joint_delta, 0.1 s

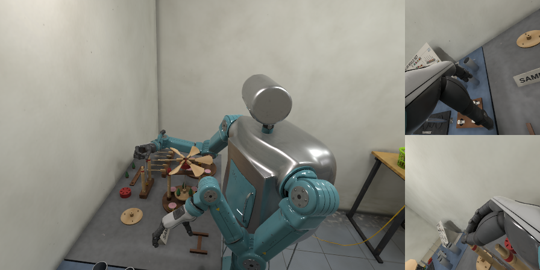R joints 8 36 21 85 121 -66 9, 479 -362 212, 14 99 1, 99 -14 2, 0, tips 13 23 126, 20 36 109, 5 39 108. L joints 21 -9 -32 133 -21 -115 18, 403 73 156, 0 0 -100, -100 0 0, 96, tips 15 12 123, 21 -106 124, 4 -106 125. Torso joints 311. Base. Camera 504 548 784, -31 -84 -44, -95 31 7

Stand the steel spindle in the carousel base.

R499507503515500506517501t500510498i499496496m500499500 B500500500
